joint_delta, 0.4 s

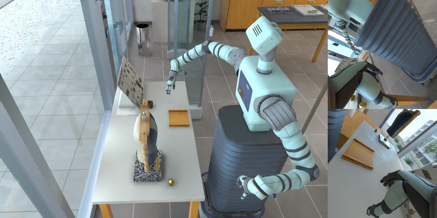R joints 45 78 -84 59 -35 59 58, 415 -520 89, 0 0 -100, 55 83 0, 64, tips 13 1 104, 20 78 105, 5 78 105. L joints -32 19 33 131 126 -135 -50, 144 351 131, 17 0 -99, -1 100 0, 44, tips 12 -1 104, 13 -78 105, 5 -36 62. Torso joints 307. Base. Camera 511 955 1142, -2 -77 -64, -100 4 -1

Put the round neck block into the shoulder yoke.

R500495500490499506496500t500500500i500500500m500500500 L501500498502498501503501t500500500i500500500m500500500 B503495514
